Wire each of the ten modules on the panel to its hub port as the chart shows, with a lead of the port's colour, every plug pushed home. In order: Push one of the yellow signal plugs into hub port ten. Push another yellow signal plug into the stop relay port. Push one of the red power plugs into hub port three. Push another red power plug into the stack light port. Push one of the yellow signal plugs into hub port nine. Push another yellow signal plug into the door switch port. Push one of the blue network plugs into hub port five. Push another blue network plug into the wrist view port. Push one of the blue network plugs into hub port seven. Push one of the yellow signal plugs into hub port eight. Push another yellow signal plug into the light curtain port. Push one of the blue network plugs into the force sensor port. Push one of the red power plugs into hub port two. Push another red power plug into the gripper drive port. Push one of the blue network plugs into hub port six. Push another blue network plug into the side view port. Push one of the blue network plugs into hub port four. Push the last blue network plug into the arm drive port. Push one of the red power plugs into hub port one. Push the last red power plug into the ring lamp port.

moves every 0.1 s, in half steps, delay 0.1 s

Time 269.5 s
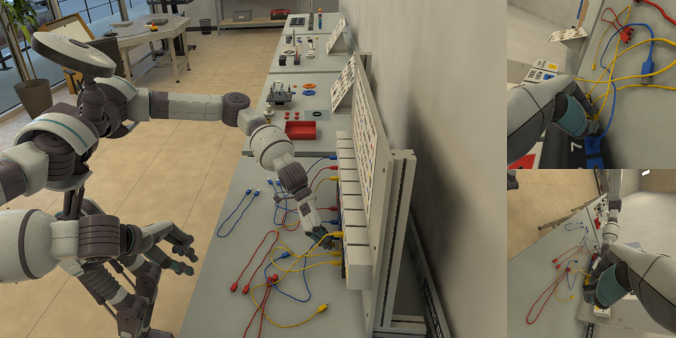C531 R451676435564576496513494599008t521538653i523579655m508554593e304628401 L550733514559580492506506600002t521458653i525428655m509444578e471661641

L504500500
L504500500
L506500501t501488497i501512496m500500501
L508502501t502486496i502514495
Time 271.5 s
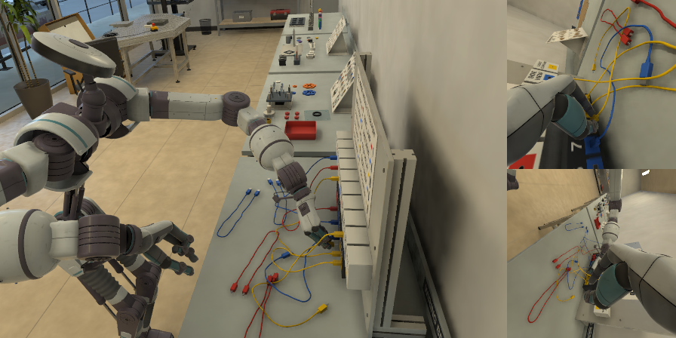C531 R451676435564576496513494599008t521538653i523579655m508554593e304628401 L549733514559580492506506600002t520458653i524428655m509444578e471660641

hold
L499502497500498500500
L502502496500494500500
L504502495
L506500496
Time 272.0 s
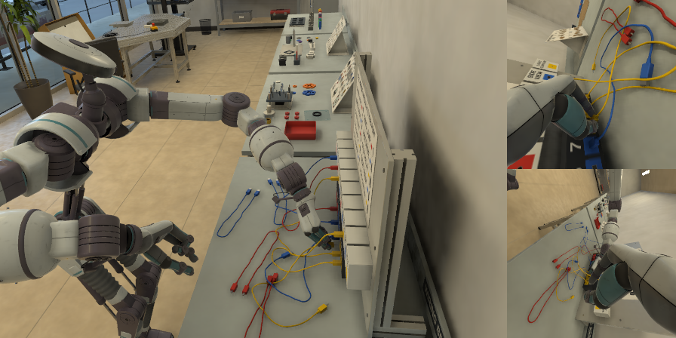C531 R451676435564576496513494599008t521538653i523579655m508554593e304628401 L550734514559580493504506600002t520458653i524428655m509444578e471661641

L507500499
L506500501
L506498501t503490498
L504500500
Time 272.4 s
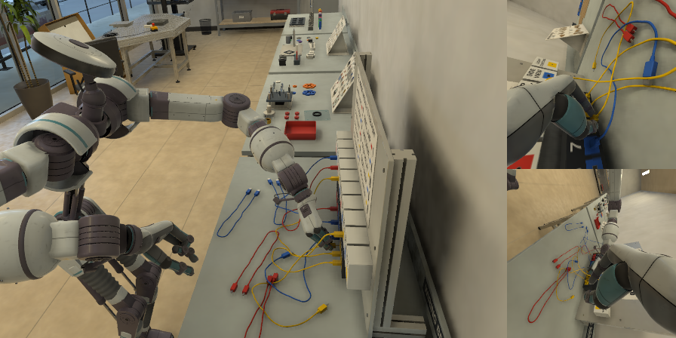C531 R451676435564576496513494599008t521538653i523579655m508554593e304628401 L551734513560580494503506600002t520458653i524428655m509444578e471661640

L504500500
L504502500
hold
hold
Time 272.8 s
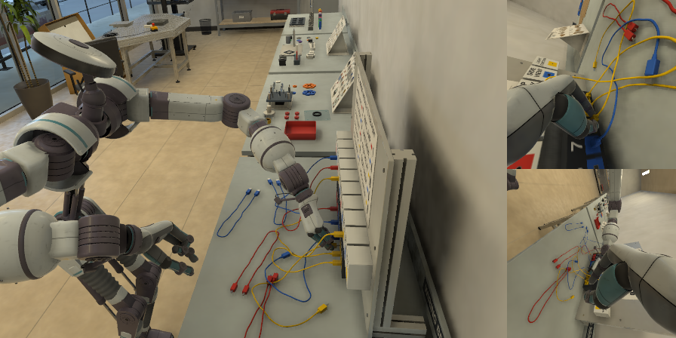C531 R451676435564576496513494599008t521538653i523579655m508554593e304628401 L552734513559580493503506600002t521458653i524428655m509444578e471661639

L502500501
hold
hold
Lt502489497
L504500500t502485496i502513496m500500501
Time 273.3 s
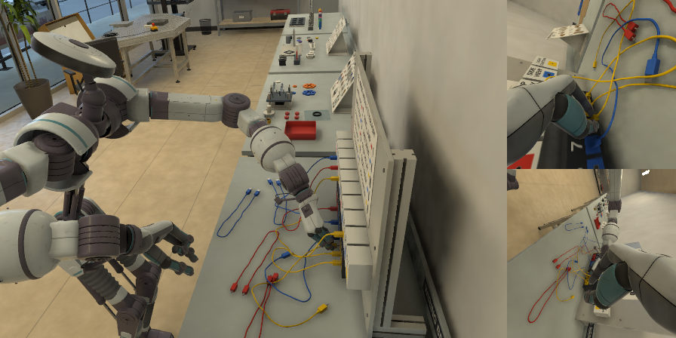C531 R451676435564576496513494599008t521538653i523579655m508554593e304628401 L552734513560580493503506600002t521458653i524428655m509444578e471661639

L510502498t503483495i503516495
L514502498t503481494i503518494
L519504497t502480493i503520492
L522504499t501478492i503521492
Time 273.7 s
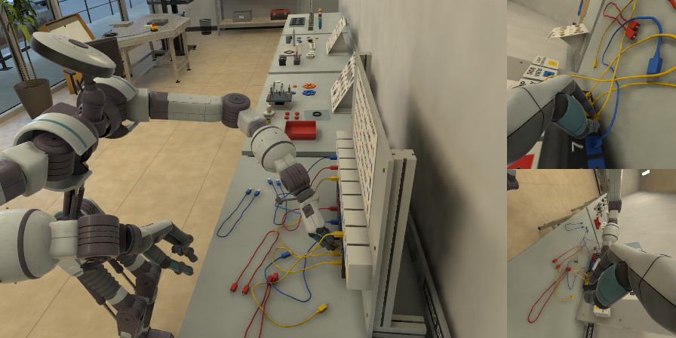C531 R450676435564576496513494599008t521538653i523579655m508554593e304628401 L553733513559580493503506600001t523458653i525428655m509444579e471661638

L523506497
L525508498t501478493e504494486
hold
L517508501
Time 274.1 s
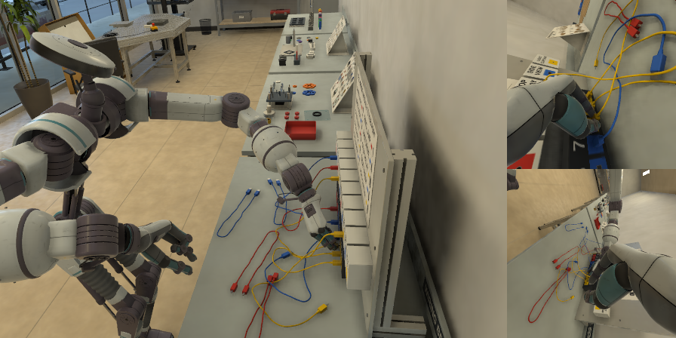C531 R450676436565576496513494599008t521538653i523579655m508554593e304628401 L554733513559580493503506600001t525459653i525430655m509444579e472660636

L511508500
L506506501
L504506500
L504506500
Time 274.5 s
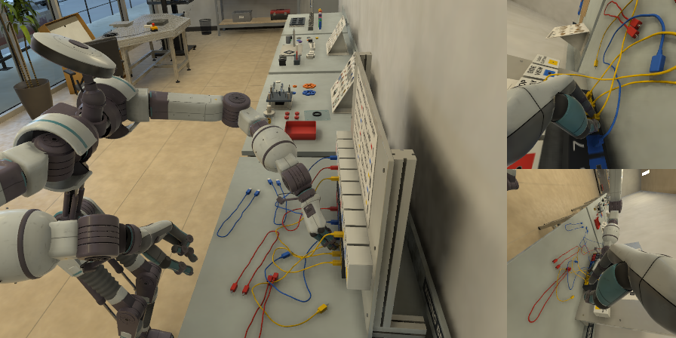C531 R451676435564576496513494599008t521538653i523579655m508554593e304628401 L554733513559580494503506600001t524458653i525429655m509444579e472660637

hold
hold
L513504501
L517504501
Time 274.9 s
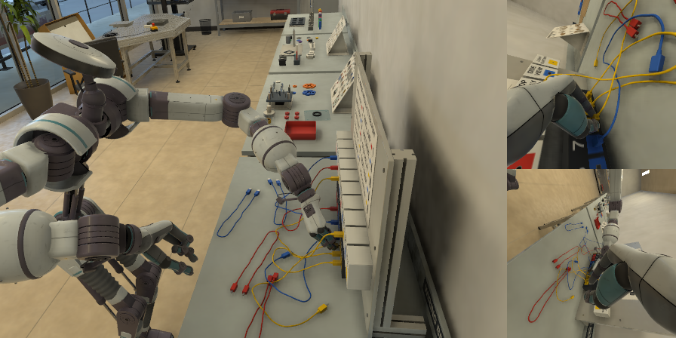C531 R450676435564576496513494599008t521538653i523579655m508554593e304628401 L554733513560580493503506600001t523458653i525429655m509444579e472660637

L522506501
L527508499
L529508498
L531510499
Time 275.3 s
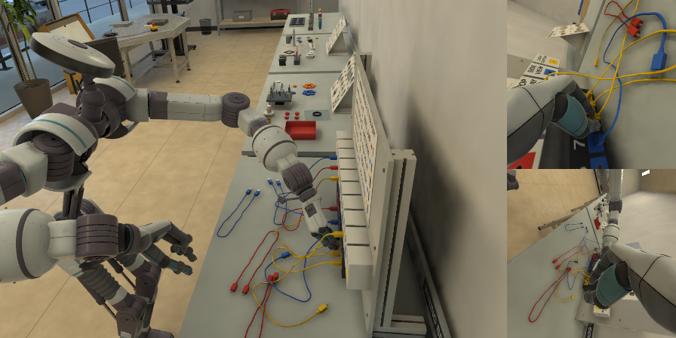C531 R450676435565576496513494599008t521538653i523579655m508554593e304628401 L555733513559580493503506600001t524458653i525430655m509444579e472660636

hold
hold
L506504501
L499504502
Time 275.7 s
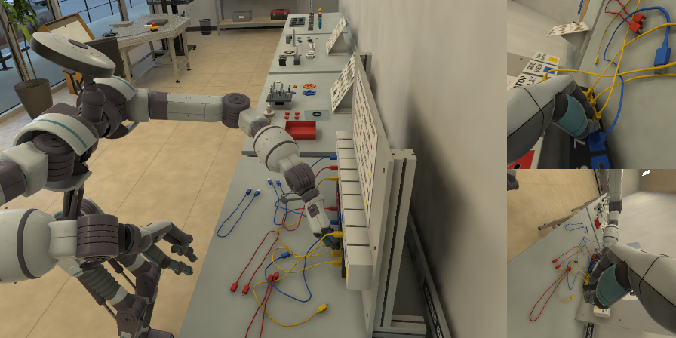C531 R450676435565576496513494599008t521538653i523579655m508554593e304628401 L557733513559580494503506600000t523459653i525432654m509444579e472660635

L497504501
L495502502
Li503520491
hold
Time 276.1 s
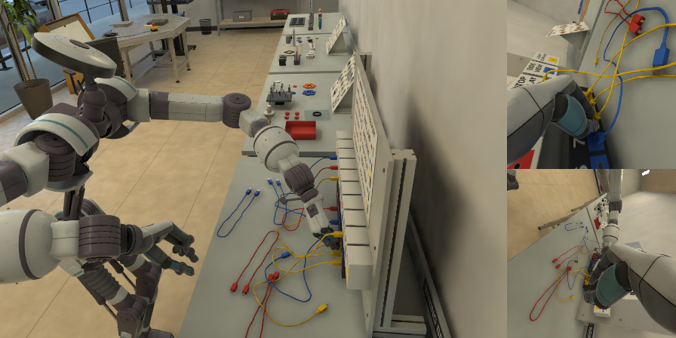C531 R451676435564576496513494599008t521538653i523579655m508554593e305628401 L556734513560580494503506600001t521458653i525430655m509444579e472660636

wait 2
L500500500t502489497i502511496
L499500502498502499500t501500500i500501500
L489502506499510493500t500501500i500499500e498494514
L481506509499518488500
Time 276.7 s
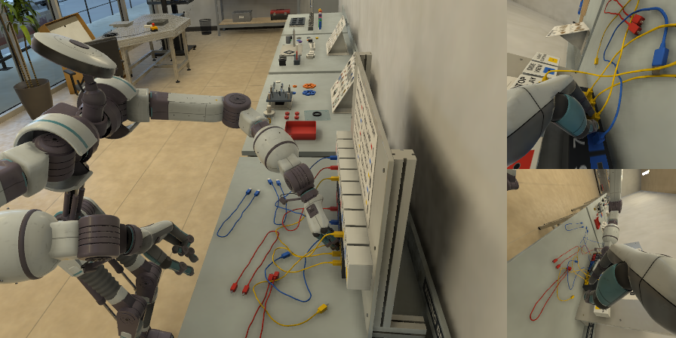C531 R451676435564576496513494599008t521538653i523579655m508554593e304628401 L556734513560580493503506600002t521459653i524428655m509444579e472660637

L486504507500514491500t500501500
Li500500499
Lt500505500i499497499m500500501
Lt501505500i499493500m500499504
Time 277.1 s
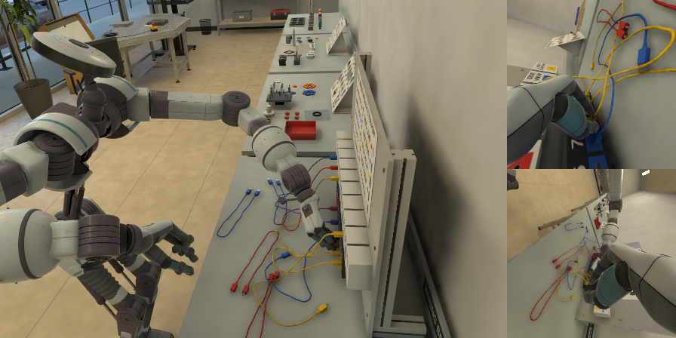C531 R451676435564576496513494599008t521538653i523579655m508554593e304628401 L554734514564576487512506599004t520460653i524426655m509444579e471660640

L500500500i499493500m500501508
Lt501504500i500497500m500504507
Lm500501507
Lt501504501i500499501m499500506
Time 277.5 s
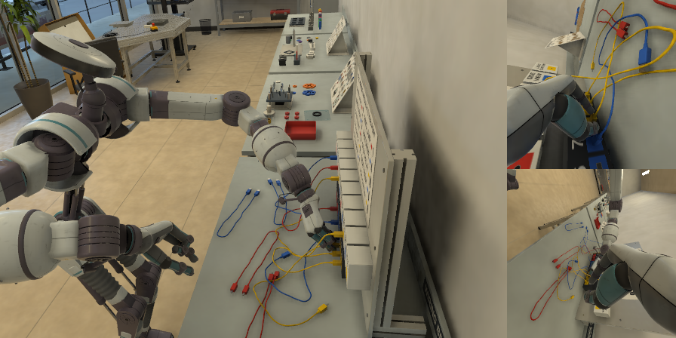C531 R451676435564576496513494599008t521538653i523579655m508554593e304628401 L554734514563576487512506599009t521462653i523420654m509446586e471659640

Lt501505501
Lt501502501m500500503
Lt500497500i500503500
Lt500496500i500505500
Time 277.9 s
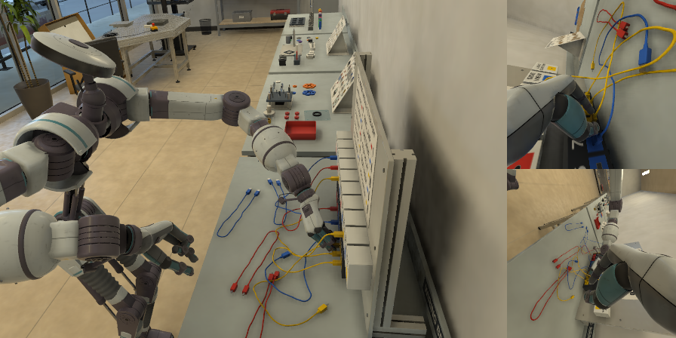C531 R451676435564576496513494599008t521538653i523579655m508554593e304628401 L554734514563576488512506599009t521463653i523420655m508446592e471659640

Lt500496500i500506500
Lt500497500i501506500
Lt500497501i500501500
Lt500501500i500502499
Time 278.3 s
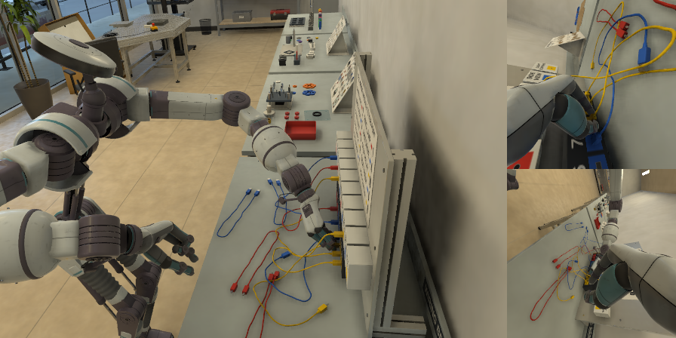C531 R451676435564576496513494599008t521538653i523579655m508554593e304628401 L554734514563576488512506599002t521458653i524425656m509446593e471659640

Lt501493498i502510497m500500498
Lt502485495i503518494m500501496
Lt502479492i504523491
Lm500500496
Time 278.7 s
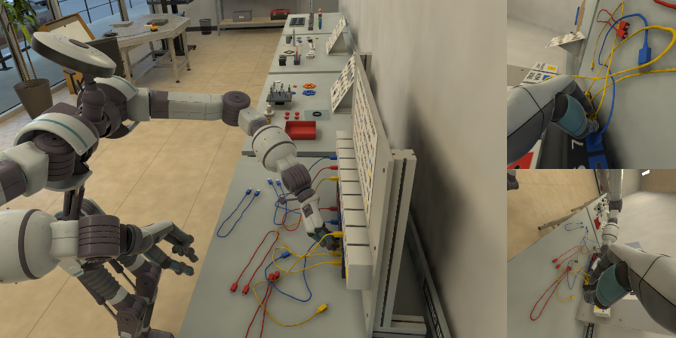C531 R451676435564576496513494599008t521538653i523579655m508554593e304628401 L554734514563576487512506599001t521458653i524427655m509446592e471659640

Lt502479493i504522492m500500496
Lm500500496
Lm500500496
hold
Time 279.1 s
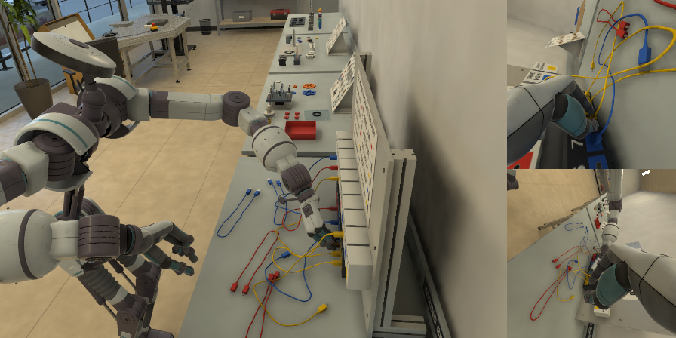C531 R451676435564576496513494599008t521538653i523579655m508554593e304628401 L554734514563576487512506599000t521457653i525428655m509446586e471659640

Lm500500496
L505498498
L512496499t503480493m500499497
L516496498
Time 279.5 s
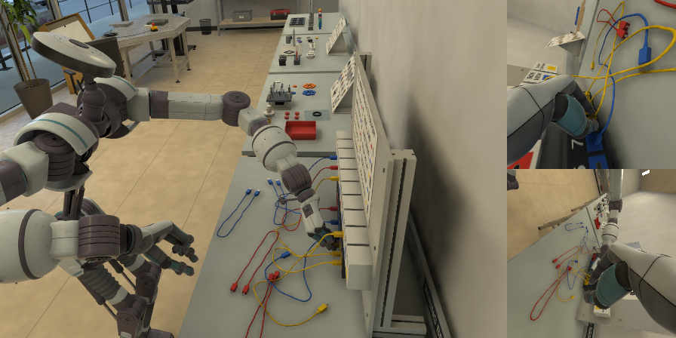C531 R451676435564576496513494599008t521538653i523579655m508554593e304628401 L554734514563576487512506599000t522457653i525428655m509446581e471659640

L521498498
L518500499i503521492m500499499
L513500501
L505500502
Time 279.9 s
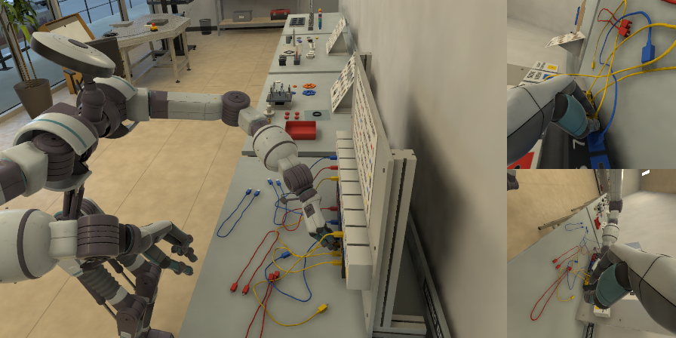C531 R450676435565576496513494599008t521538653i523579655m508554593e304628401 L555734513563577487513506599000t524457653i525428655m509445580e472659638

L501500503
L499500502
L497500501
hold
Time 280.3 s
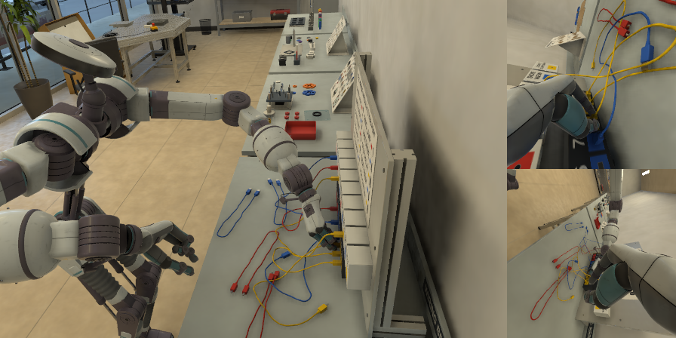C531 R451676435564576496513494599008t521538653i523579655m508554593e304628401 L555734514563576487512506599000t523457653i526428655m509444579e472659639

hold
hold
Lt501484495i501516494
Lt500495498i500506498
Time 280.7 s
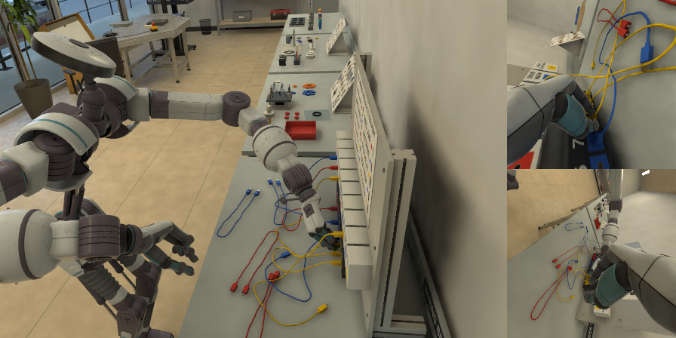C531 R451676435564576496513494599008t521538653i523579655m508554593e304628401 L555734514563576487512506599000t522457653i526428655m509444579e471659639

Lt500501500i501500500
Li501500500
Li500499500
L499500502t500501500
Lt500503500i500498500
Lt500504500i500496500
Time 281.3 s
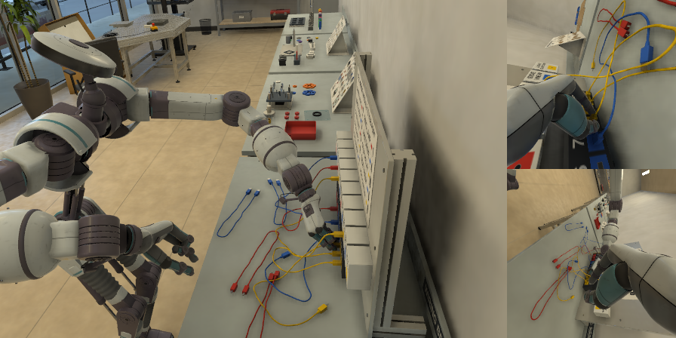C531 R451676435564576496513494599008t521538653i523579655m508554593e304628401 L554734514563576487512506599004t522459653i525425656m509444579e471659639

Lt500502500i500496499
Li500498500m500500501
hold
L497494501
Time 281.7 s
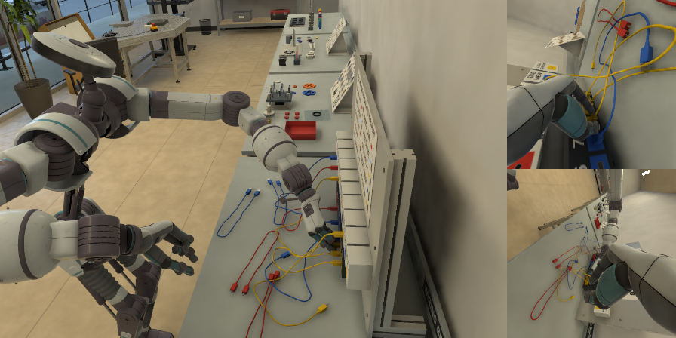C531 R451676435564576496513494599008t521538653i523579655m508554593e304628401 L554734514563576487512506599008t522462653i525421655m509444579e471659639

L493486501t501501500
L485474500t500501500m500501503
L475462498i499500499m500501507
L467446492500496500500m500500507
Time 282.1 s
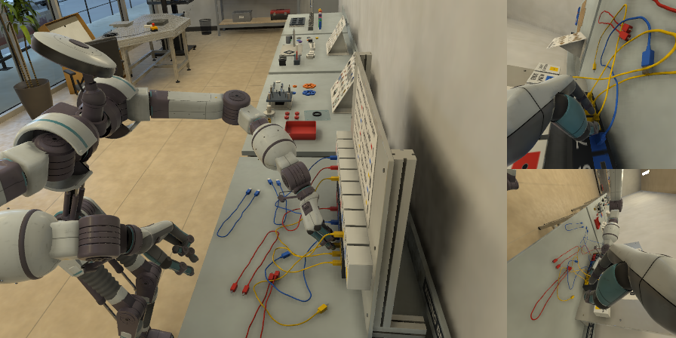C531 R451676435564576496513494599008t521538653i523579655m508554593e304628401 L553731514564576487512506599009t522462653i525421655m509445581e471658641

L462432483500490500500t499500500i498499500m500500507e501480513
L463420470500486500500m500500506
L468412459500484500500m500501504
L474410449500480500500m500500502
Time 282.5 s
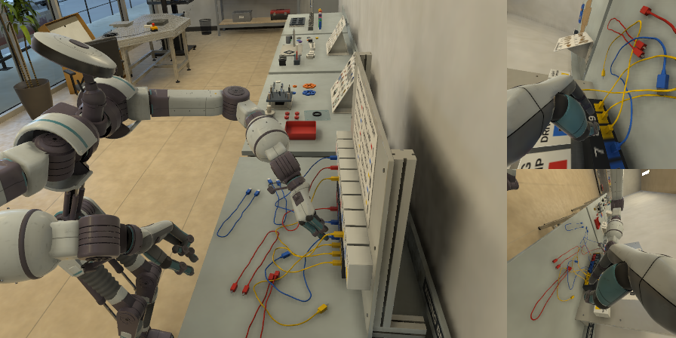C531 R451676435564576496512494599008t521538653i523579655m508554593e304628401 L545717511564576491506506600009t522463653i523421655m509446590e471655644

L480416443500476500500
L479434429502472501500m500500501e513478422
L478454418502468501500e511484402
L474484405501464498500e505502382
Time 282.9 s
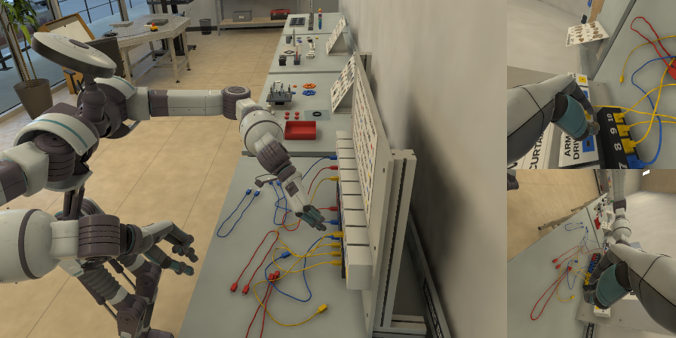C531 R451676435564576496513494599008t521538653i523579655m508554593e304628401 L540700499564577502489506599009t521463653i523421655m509446592e474651633

L473512403501462498500e496516371
L474542407501464498500e488530370
L478560416501468498500e480538377
L480576421501470498500e472544380
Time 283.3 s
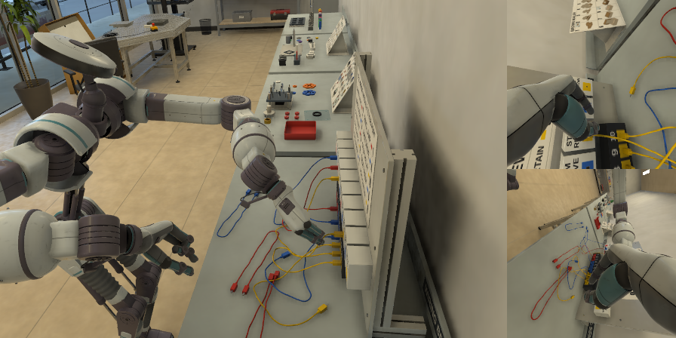C531 R451676435564576496513494599008t521538653i523579655m508554593e304628401 L535701480561577519463506593009t521463653i523421655m509446593e473653607

L485580425501472498500e465546382
L494584430501474498500e456546382
L505580434502476496500e450540386
L514570445501482498500
